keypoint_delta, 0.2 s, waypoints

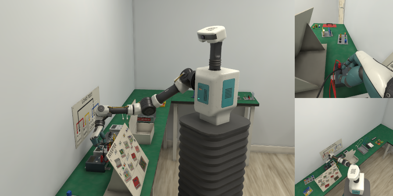R -286 791 1524, 41 86 -32, -58 -2 -81, 9, tips 15 30 124, 15 64 125, 6 43 74, -10 40 66, -22 39 60. Base. Camera 920, 0 30 96, 100 1 0

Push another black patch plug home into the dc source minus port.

R514506485507502519507503508t500500500i500500500m500500500r500500500l500500500 B500500500
